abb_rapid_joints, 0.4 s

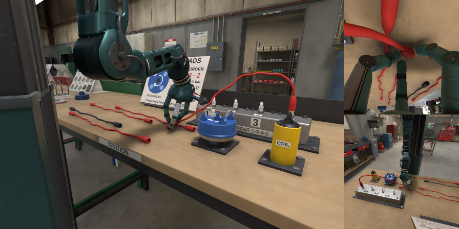R joints -33 -13 113 -5 -68 -143, 295 184 33, -18 24 -95, -98 -6 17, 24, tips 0 -12 152, 31 18 152, -11 6 152. Torso joints 819. Base. Camera 3 -427 234, 42 87 -25, 90 -43 0
MoveAbsJ [-33.4,-12.5,112.9,-5.0,-67.8,-143.3], vmax, fine, tool0;
g_MoveTo 23.9;
Set_thumb [0.0,-12.0,152.4];
Set_index [31.4,18.1,152.2];
Set_middle [-10.8,6.2,152.4];
Set_torso [818.7];
Set_base [0.0,0.0,0.0];

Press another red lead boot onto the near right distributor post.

MoveAbsJ [-33.0,-12.4,111.3,-4.8,-66.4,-143.6], vmax, fine, tool0;
g_MoveTo 23.6;
Set_thumb [0.0,-11.9,152.1];
Set_index [30.9,17.9,152.5];
Set_middle [-10.8,6.3,152.7];
